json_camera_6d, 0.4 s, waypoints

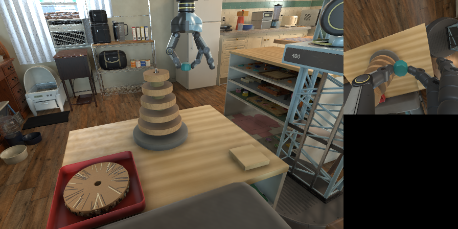R 56 -202 755, 3 88 47, 100 -1 -4, 32, tips 0 -29 175, 30 99 175, 0 26 177, -30 97 176. Base. Camera 431, -3 -89 -46
{"arm": {"position": [0.056, -0.202, 0.755], "rotation": [0.027, -0.468, 0.883, 0.999, -0.010, -0.036], "gripper": 0.032, "thumb": [0.000, -0.029, 0.175], "index": [0.030, 0.099, 0.175], "middle": [0.000, 0.026, 0.177], "ring": [-0.030, 0.097, 0.176]}, "base": [0.000, 0.000, 0.000]}

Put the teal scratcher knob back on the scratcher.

{"arm": {"position": [-0.006, -0.212, 0.660], "rotation": [-0.241, -0.441, 0.864, 0.970, -0.141, 0.198], "gripper": 0.017, "thumb": [0.000, -0.003, 0.165], "index": [0.030, 0.096, 0.176], "middle": [0.000, -0.014, 0.158], "ring": [-0.030, 0.097, 0.176]}, "base": [0.000, 0.000, 0.000]}
